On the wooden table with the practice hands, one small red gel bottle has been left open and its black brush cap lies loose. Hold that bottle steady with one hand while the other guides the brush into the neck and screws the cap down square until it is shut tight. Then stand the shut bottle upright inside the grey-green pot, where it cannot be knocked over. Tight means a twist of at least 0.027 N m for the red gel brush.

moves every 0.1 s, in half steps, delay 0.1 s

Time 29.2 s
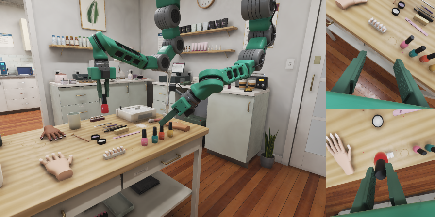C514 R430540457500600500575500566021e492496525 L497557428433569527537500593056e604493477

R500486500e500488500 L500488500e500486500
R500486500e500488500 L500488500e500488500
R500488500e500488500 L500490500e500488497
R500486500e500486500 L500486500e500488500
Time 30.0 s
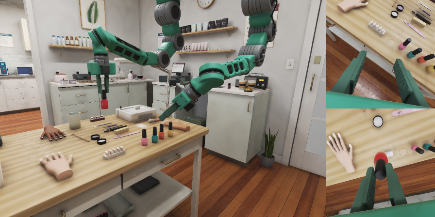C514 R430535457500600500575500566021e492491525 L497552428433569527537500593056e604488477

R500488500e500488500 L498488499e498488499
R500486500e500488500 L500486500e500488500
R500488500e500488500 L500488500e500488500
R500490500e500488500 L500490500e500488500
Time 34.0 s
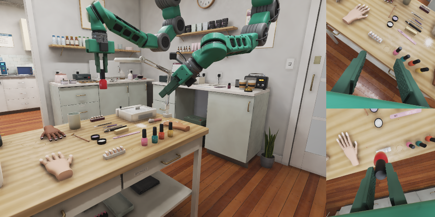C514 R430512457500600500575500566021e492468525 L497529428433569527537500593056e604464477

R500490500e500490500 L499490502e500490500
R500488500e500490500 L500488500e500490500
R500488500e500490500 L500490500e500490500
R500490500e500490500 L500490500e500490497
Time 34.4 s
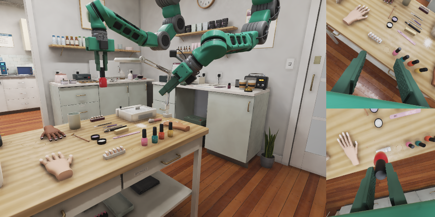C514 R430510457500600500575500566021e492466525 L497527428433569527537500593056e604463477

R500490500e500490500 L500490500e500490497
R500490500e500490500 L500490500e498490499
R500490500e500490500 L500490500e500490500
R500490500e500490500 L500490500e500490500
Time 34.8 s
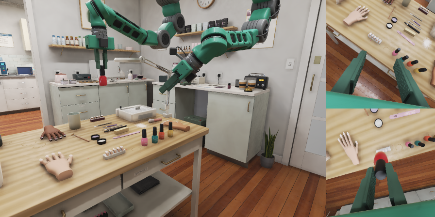C514 R430508457500600500575500566021e492464525 L497525428433569527537500593056e604461477

R500490500e500490500 L500492500e500490500
R500490500e500490500 L500490500e498490499
R500490500e500490500 L500490500e498490499
R500490500e500490500 L500490500e500490500
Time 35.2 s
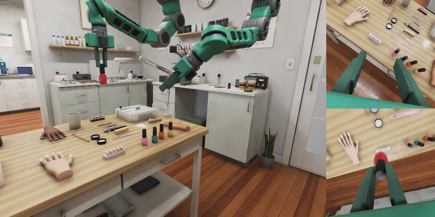C514 R430506457500600500575500566021e492462525 L497523428433569527537500593056e604459477

R500490500e500490500 L500490500e500490500
R500488500e500490500 L500490500e500490500
R500490500e500490500 L500492500e500492500
Re500492500 Le500492497
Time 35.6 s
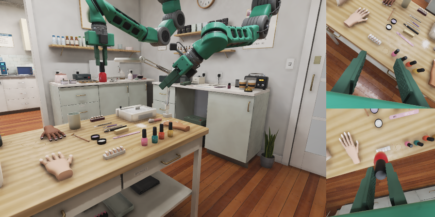C514 R430504457500600500575500566021e492460525 L497521428433569527537500593056e604457477

Re500494503 Le500494497
Re500496503 Le500494497
Re500496500 Le500496497
Re500496500 Le500496497
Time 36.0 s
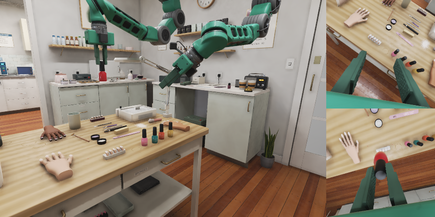C514 R430503457500600500575500566021e492459525 L497521428433569527537500593056e604455477

hold
hold
hold
B499496500
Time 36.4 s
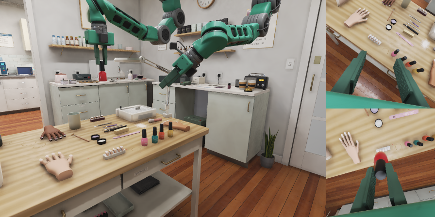C514 R430504457500600500575500566021e492458525 L497521428433569527537500593056e604455477

B497488500
B495479500
B492470499
B490461499
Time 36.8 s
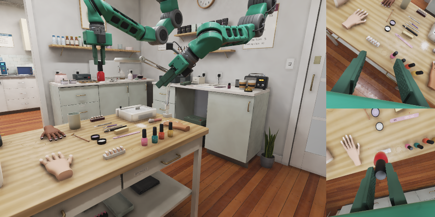C514 R425504461500600500575500566021e489458529 L493521432433569527537500593056e600455480

B488454499
R497498500 B487448499
B486442499
B485437499
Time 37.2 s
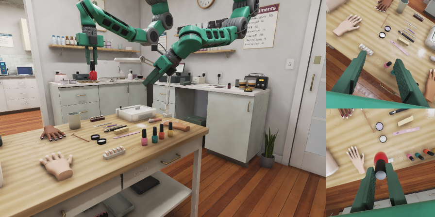C514 R410504476500600500575500566021e475458543 L478521447433569527538500593056e586455494

L497498500 B483435499
B483434499
B483432499
B483434498
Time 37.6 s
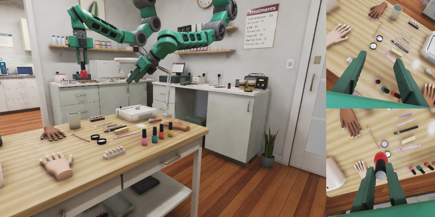C514 R389503498500600500575500566021e454458563 L456520468433569527538500593056e566455514

B484436498
B485439499
B486443499
B487449499
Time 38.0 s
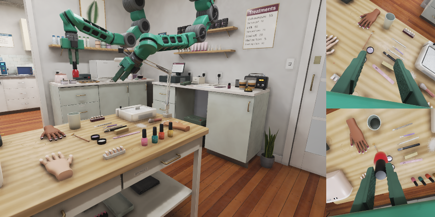C514 R369503518500600500575500566021e434458584 L436520489433569528538500592056e545455534

B488456499
B491464499
B493471500
B495480500
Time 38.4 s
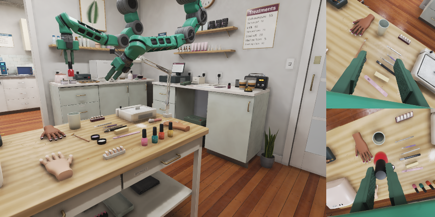C514 R356503532500600500576500565021e420458599 L423520502434569528538500592056e531455549

B497490500
hold
hold
hold
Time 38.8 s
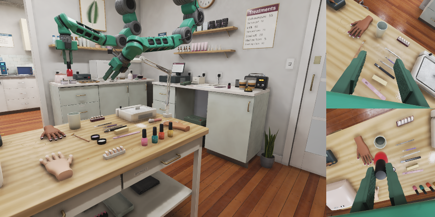C514 R353503535500600500576500565021e416458603 L420520505434569528538500592056e527455553

hold
hold
R500512500
R500528500
R500556500
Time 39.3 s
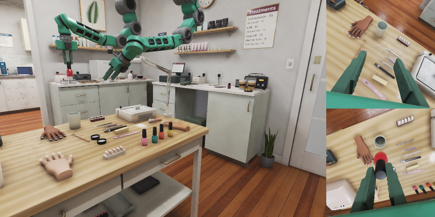C514 R353504535500600500576500565021e416459603 L420520505434569528538500592056e527455553

R498578499
R498594499
R498598499
R498602499
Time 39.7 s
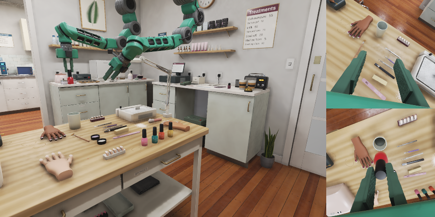C514 R353518535500600500576499565021e417462603 L420520505434569528538500592056e527455553

R498602499
R498600499
R498600499
R498598499
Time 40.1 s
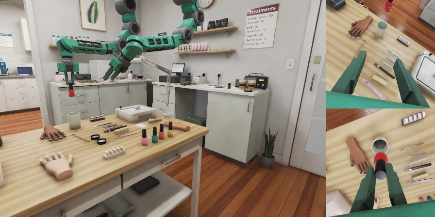C514 R352538534500600501576499565021e416465603 L420520505434569528538500592056e527455553

R498592499
R498570499
R498546499
R498522499
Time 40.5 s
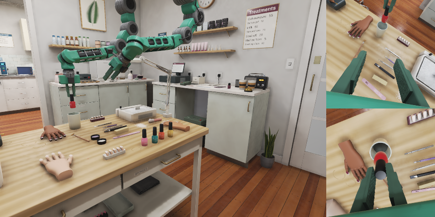C514 R352555534500600500576499565021e414467601 L420520505434569528538500592056e527455553

hold
hold
hold
hold
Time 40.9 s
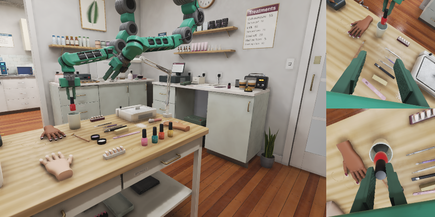C514 R352558534500600500576500565021e414467600 L420520505434569528538500592056e527455553

R503510499
R504524498
R504542498
R501554498
R500564500
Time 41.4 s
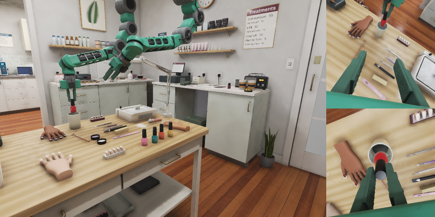C514 R352562534500600500576500565021e413467599 L420520505434569528538500592056e527455553

R500568500
R500564500
R500562500
R500550500
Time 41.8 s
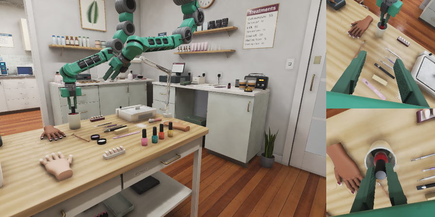C514 R353575534500600500576500565021e409467595 L420520505434569528538500592056e527455553

R500540500
R500532500
R500528500
R498520499
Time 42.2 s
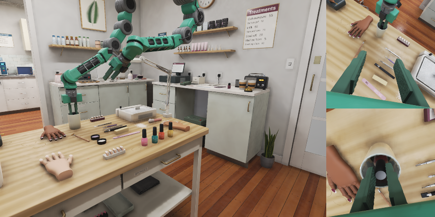C514 R353584534500600500576500565021e405466591 L420520505434569528538500592056e527455553

R500514500
hold
hold
hold
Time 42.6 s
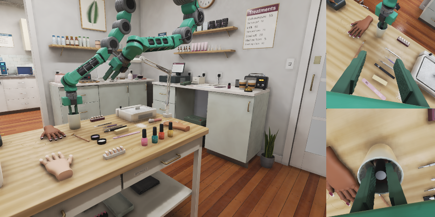C514 R352587534500600500576500565021e403465588 L420520505434569528538500592056e527455553

hold
R500502500500500500510
R500502500500500500508
hold
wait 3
